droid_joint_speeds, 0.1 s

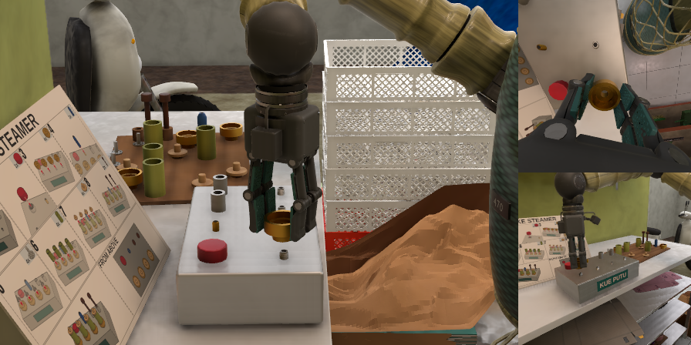R joints 125 18 75 113 -60 -76 -144, 551 118 138, 0 0 -100, -78 63 0, 45. Torso joints 466. Camera 733 1112 581, -14 -92 -35, -99 16 -2

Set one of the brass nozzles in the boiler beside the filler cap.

[-0.02, 0.00, -0.03, 0.03, -0.03, 0.04, 0.01, 0.67, -0.001]
